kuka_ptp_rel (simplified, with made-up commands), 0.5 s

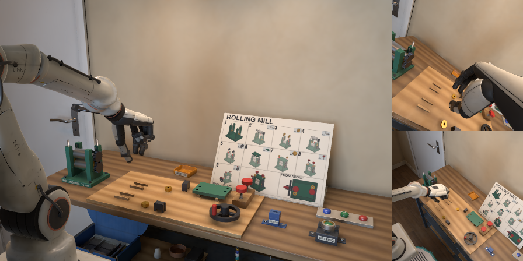R joints -7 -24 138 -22 26 12, 511 52 188, 16 -2 -99, 99 0 16, 36, tips 21 38 177, 34 95 178, 9 95 178, -14 57 94, -30 55 85. Torso joints 501. Base. Camera -454 -642 609, 87 41 -28, 43 -90 0

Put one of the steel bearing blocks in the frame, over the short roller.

PTP_REL {A1 18.11, A2 3.31, A3 0.64, A4 35.84, A5 4.28, A6 -46.83}
GRIP(36.0)
